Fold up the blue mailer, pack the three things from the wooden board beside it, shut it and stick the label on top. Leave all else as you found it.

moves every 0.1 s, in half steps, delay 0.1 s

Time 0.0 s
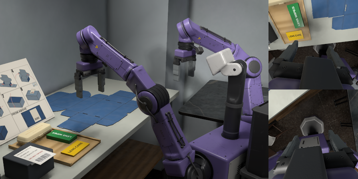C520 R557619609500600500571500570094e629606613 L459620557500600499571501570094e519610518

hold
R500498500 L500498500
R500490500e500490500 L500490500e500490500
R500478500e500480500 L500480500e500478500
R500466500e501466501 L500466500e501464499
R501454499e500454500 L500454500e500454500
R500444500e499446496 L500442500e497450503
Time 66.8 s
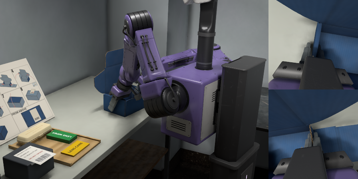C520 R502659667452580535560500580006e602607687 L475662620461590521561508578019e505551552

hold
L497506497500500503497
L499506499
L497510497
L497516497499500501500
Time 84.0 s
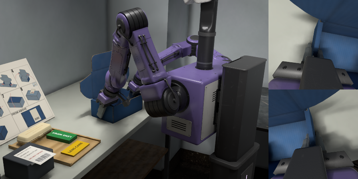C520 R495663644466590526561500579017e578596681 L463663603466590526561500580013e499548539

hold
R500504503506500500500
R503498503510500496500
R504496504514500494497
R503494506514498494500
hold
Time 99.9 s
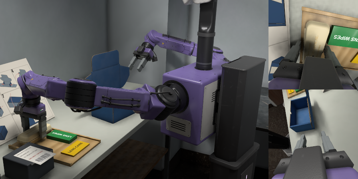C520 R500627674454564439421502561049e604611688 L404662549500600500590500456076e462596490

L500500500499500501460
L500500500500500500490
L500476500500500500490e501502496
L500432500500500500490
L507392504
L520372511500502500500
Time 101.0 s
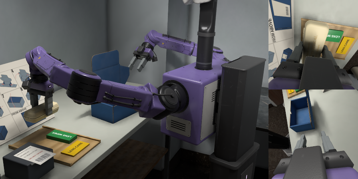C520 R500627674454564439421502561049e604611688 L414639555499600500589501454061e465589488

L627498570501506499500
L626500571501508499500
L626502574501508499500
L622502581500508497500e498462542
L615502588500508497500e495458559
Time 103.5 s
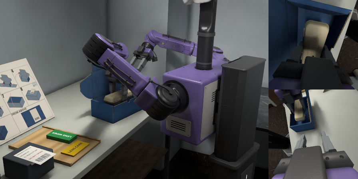C520 R500627674454564439421502561049e604611688 L483651621500600500579500439061e470573541

L501568499e488528516
L501548499e492520511
hold
L500510500
hold
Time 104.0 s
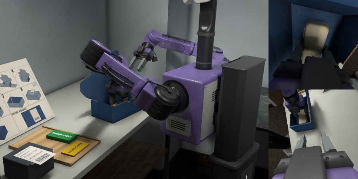C520 R500627674454564439421502561049e604610688 L483664621500600500579500439061e467578544

hold
hold
L500504500500500500517
L501496499
L501458499
L499410499
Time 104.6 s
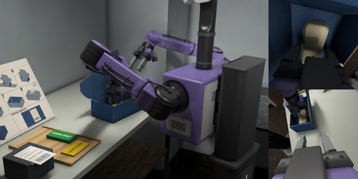C520 R500627674454564439421502561049e604610688 L483664621500600500579500439078e467578544

L496372496500502500500e521452467
L490366485500506500500e518456459
L471398452500518500500e497478434
L448438419499530501500e480500406
L429474392499540501500e467522385
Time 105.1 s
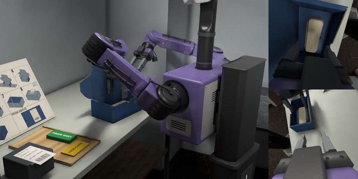C520 R500627674454564439421502561049e604611688 L481643619500600501577501436078e470570537

L420492381499546501500e467536376
L419498377497546500500e472546373
L420500378497548500500
L421502380497548500500
L423502384497550500500
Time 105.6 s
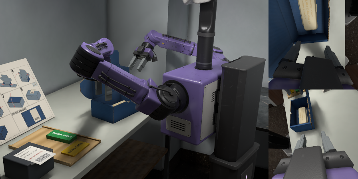C520 R500627674454564439421502561049e604611688 L466639596500600501555501416078e464577512

L424502391499550501500
L429502401499550501500
L433502411499550501500
L438502418497550500500
L441500423497550500500
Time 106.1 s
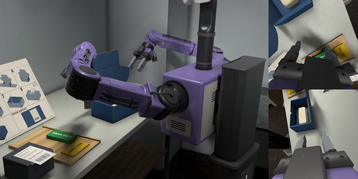C520 R500627674454564439421502561049e604611688 L451639575500600501522501403078e464589491

L444500429497550500500
L444502432499552501500
L445504436499552501500
L445514436499550501500
L448528439499548501500
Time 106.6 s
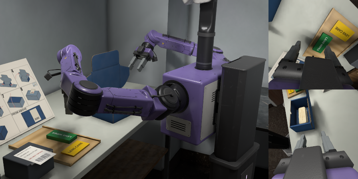C520 R500627674454564439421502561049e604611688 L439639560500600501486501401078e467597482

L457562447499540501500
L468590461499530501500
L483580478499518501500
L491548489
hold
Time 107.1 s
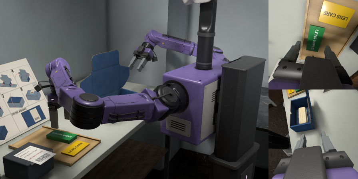C520 R500627674454564439421502561049e604611688 L430651550500600500460500408078e469605476

L500502500
hold
hold
L501522499501498499489
L503544497501496499500
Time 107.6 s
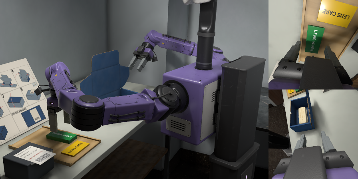C520 R500627674454564439421502561049e604611688 L430653550499600500459500409078e469605476

L503558497
L500556497
L500538500
L500520500
hold
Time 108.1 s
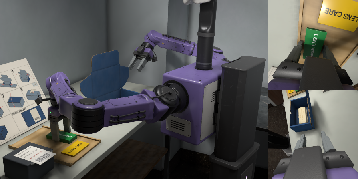C520 R500627674454564439421502561049e604611688 L430663550500600500461500408067e469607475

hold
hold
L500500500500500500460
L500500500500500500460
L500500500500500500460
L500500500500500500490
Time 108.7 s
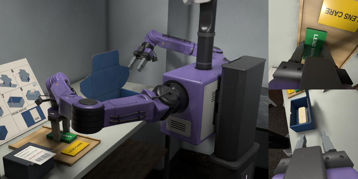C520 R500627674454564439421502561049e604611688 L430664550500600500461500408054e469608475

L500476500500500500490
L500432500500500500490
L506392506500496500500
L513372515500492500500e490470519
L527388532499480499500
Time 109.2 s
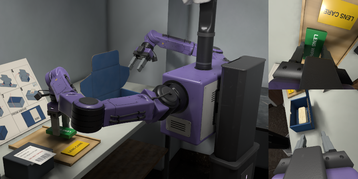C520 R500627674454564439421502561049e604611688 L430656550500600501461501408054e469606475

L542422552499468499500
L554460566499458499500
L562482574500454500500
L565494577500452500500
L565498579501452499500
